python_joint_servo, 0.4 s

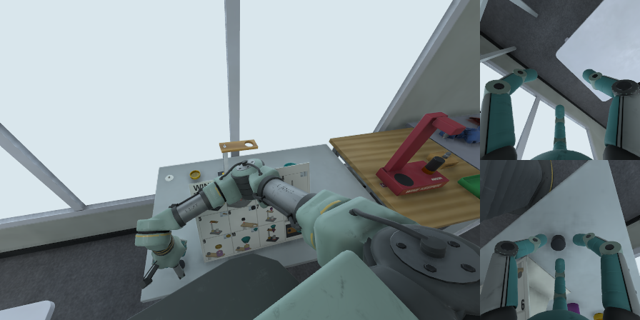R joints 63 7 -100 94 -147 96 -126, 386 44 1, 0 0 -100, 99 15 0, 48, tips 0 -32 146, 28 16 147, -28 16 147. L joints 78 65 -63 82 -145 131 113, 492 502 277, 1 -1 -100, -84 55 -1, 81, tips 0 48 146, 42 -24 147, -42 -25 147. Torso joints 447. Base. Head -29 44. Camera 98 -37 687, 63 -36 -69, -49 -87 0
right.servo_j([1.100, 0.117, -1.742, 1.635, -2.571, 1.672, -2.194])
right.gripper.move(0.048)
right.move_thumb(0.000, -0.032, 0.146)
right.move_index(0.028, 0.016, 0.147)
right.move_middle(-0.028, 0.016, 0.147)
left.servo_j([1.355, 1.141, -1.094, 1.427, -2.539, 2.292, 1.971])
left.gripper.move(0.081)
left.move_thumb(0.000, 0.048, 0.146)
left.move_index(0.042, -0.024, 0.147)
left.move_middle(-0.042, -0.025, 0.147)
torso.move(0.447)
base.move(0.000, 0.000, 0.000)
head.move(-0.512, 0.762)

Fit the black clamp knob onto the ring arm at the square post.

right.servo_j([1.069, 0.129, -1.756, 1.606, -2.582, 1.632, -2.201])
right.gripper.move(0.038)
right.move_thumb(0.000, -0.027, 0.146)
right.move_index(0.024, 0.013, 0.147)
right.move_middle(-0.024, 0.013, 0.147)
left.gripper.move(0.082)
left.move_thumb(0.000, 0.049, 0.146)
left.move_middle(-0.043, -0.025, 0.147)
head.move(-0.509, 0.762)
